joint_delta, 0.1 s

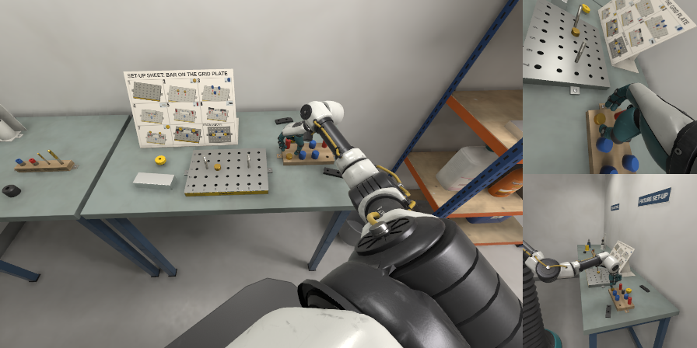R joints 22 44 72 62 -68 -38, 499 -504 66, 0 -1 -100, 92 39 -1, 37, tips 15 21 124, 23 73 125, 6 73 125, -10 41 66, -21 39 60. Torso joints 441. Base. Head -35 50. Camera 54 -51 679, 52 -37 -77, -58 -81 0

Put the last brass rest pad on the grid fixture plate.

R506483456503521463501t500500500m500501500r500500500l500500500 B500500500
